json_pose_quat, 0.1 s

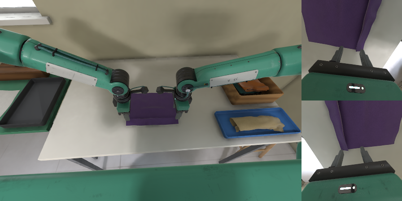R 449 -146 48, 0 0 -100, 100 1 0, 55. L 454 92 47, 0 0 -100, -100 -1 0, 55. Head -3 53. Camera 129 -4 572, 60 -3 -80, -5 -100 0
{"right": {"position": [0.449, -0.146, 0.048], "rotation": [0.002, -0.705, -0.709, -0.001], "gripper": 0.055}, "left": {"position": [0.454, 0.092, 0.047], "rotation": [0.000, -0.711, 0.704, -0.003], "gripper": 0.055}, "head": [-0.050, 0.923]}

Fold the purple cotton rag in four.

{"right": {"position": [0.479, -0.139, 0.050]}, "left": {"position": [0.483, 0.086, 0.048], "rotation": [0.000, -0.711, 0.703, -0.002]}}
